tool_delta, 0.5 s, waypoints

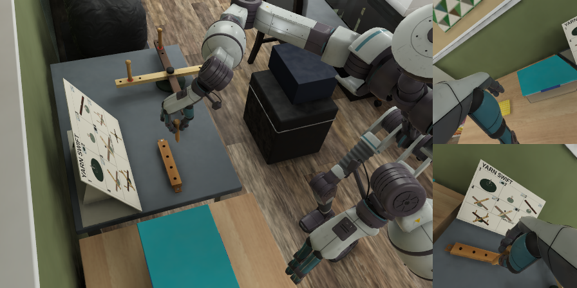R -53 1048 893, 0 100 0, -100 0 -7, 4, tips 22 45 153, 34 69 154, 9 70 154. L 298 865 366, 0 100 0, 82 0 57, 119, tips 22 14 152, 30 -130 154, 6 -130 154. Base. Camera 1210, 6 78 62, 100 -8 0

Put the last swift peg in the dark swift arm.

R295482485501500500496t501513496i499494498m500494497 L500500500 B500500500
